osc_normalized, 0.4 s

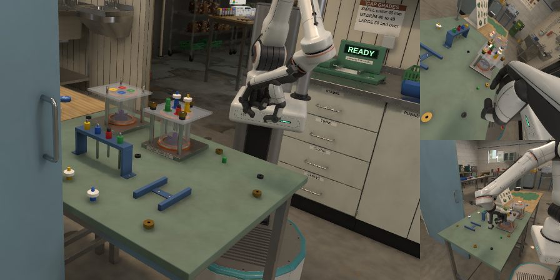R 468 25 190, -2 -1 -100, -42 -91 2, 16, tips 24 40 154, 24 94 156, 9 62 105, -14 57 94, -30 55 84. Base. Camera 1745 91 611, -92 -16 -37, -21 97 11

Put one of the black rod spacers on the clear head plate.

[0.069, 0.174, -0.288, 0.000, 0.000, 0.000, 0.76, 0.000, 0.000, 0.000, 0.000, 0.000, 0.000, 0.000, 0.000, 0.000, 0.000, 0.000, 0.000, 0.000, 0.000, 0.000, 0.000, 0.000, 0.000]
